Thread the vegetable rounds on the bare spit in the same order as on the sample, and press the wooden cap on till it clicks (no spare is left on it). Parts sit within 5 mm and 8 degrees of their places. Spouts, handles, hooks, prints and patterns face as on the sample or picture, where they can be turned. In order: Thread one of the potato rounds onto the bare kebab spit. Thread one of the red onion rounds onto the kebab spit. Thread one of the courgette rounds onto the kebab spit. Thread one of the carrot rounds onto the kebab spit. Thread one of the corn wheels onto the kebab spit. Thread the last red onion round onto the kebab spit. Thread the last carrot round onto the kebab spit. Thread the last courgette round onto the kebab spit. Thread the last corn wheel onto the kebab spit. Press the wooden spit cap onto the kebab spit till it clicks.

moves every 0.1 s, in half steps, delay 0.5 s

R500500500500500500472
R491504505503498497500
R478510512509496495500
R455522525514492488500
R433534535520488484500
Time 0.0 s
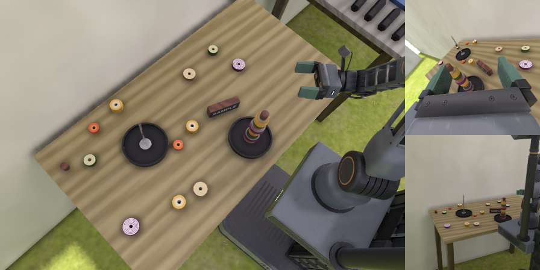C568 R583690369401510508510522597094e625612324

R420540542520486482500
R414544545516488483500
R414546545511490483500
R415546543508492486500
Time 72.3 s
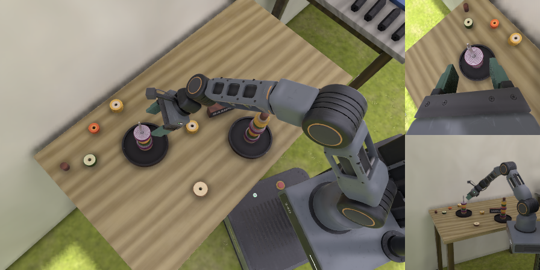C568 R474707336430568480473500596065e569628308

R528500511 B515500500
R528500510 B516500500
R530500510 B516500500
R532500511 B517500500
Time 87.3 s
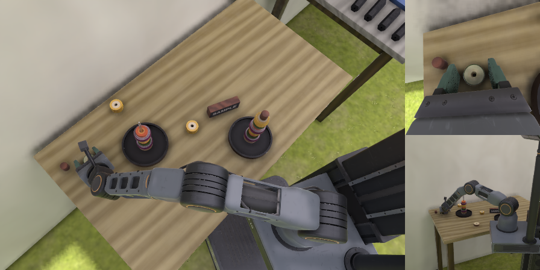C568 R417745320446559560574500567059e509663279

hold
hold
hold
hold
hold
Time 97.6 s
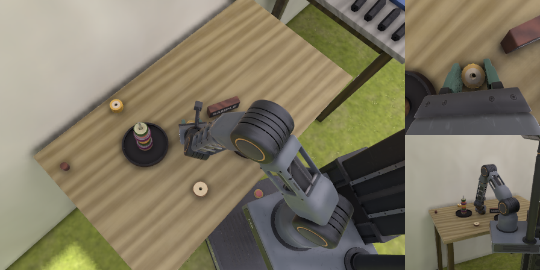C568 R503747355491571570599500513044e535634301

R489434489500496500500
R479418478500492500500
R468412467500488500500
R460416462500486500500
R455422457500484500500
R452424454500484500500
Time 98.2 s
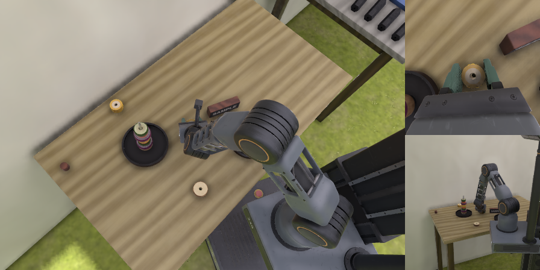C568 R503741355491571570599500513044e539628298

R449426451500482500500
R445428451500480500500
R442432452500480500500
R437434452500480500500
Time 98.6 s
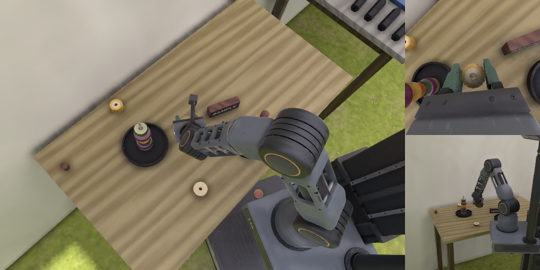C568 R496723347484571569597500523044e547618287

R434442455500480500500
R434450460498480499500
R447464471498484499500
R464478483499488502500
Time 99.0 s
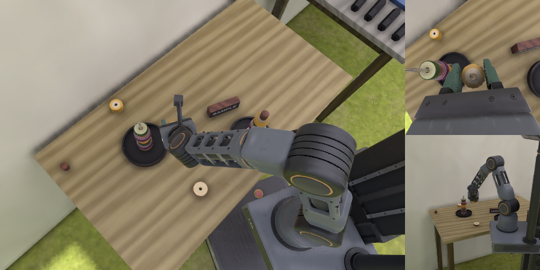C568 R487709338476570567594500534044e553614280

R483490493
hold
R500500500
hold
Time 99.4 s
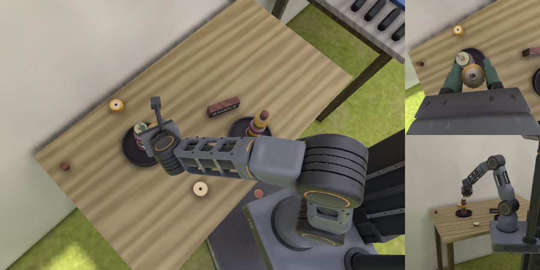C568 R472695327466571562588500548044e555612276

hold
hold
hold
R490500518
